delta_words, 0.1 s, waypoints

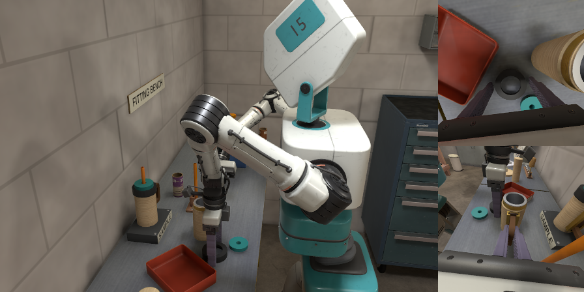R -37 669 1080, -21 57 -79, -97 0 25, 12. L -16 733 908, 0 100 0, 16 0 99, 95. Base. Camera 748, 0 39 92, 100 1 0

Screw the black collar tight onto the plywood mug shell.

R right 0 tipaway 0 close 12 L right 0 cw 1 close 20 B500500500
